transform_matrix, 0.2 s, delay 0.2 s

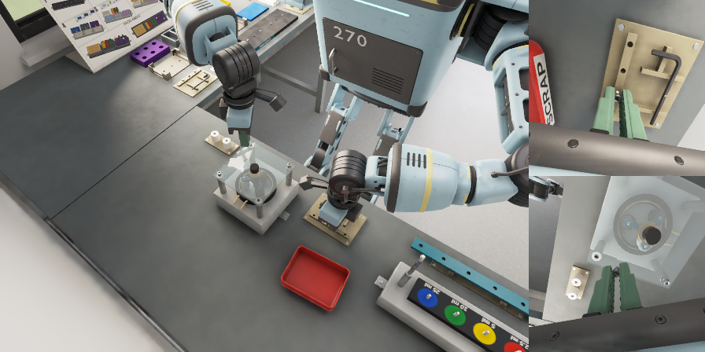R 461 -119 177, 0 0 -100, 84 54 0, 9. L 456 145 31, 0 1 -100, -100 1 0, 8. Base. Camera 872 272 781, -46 -38 -80, -60 80 -3
right matrix: -0.542 0.840 -0.003 0.461 0.840 0.542 0.002 -0.119 0.004 -0.001 -1.000 0.177; gripper: 0.009
left matrix: -0.014 -1.000 -0.004 0.456 -1.000 0.014 0.006 0.145 -0.006 0.004 -1.000 0.031; gripper: 0.008
base: 0.000 0.000 0.000

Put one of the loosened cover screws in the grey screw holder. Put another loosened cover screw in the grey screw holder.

right gripper: 0.000
left matrix: -0.014 -1.000 -0.003 0.456 -1.000 0.014 -0.003 0.145 0.003 0.002 -1.000 0.027; gripper: 0.023
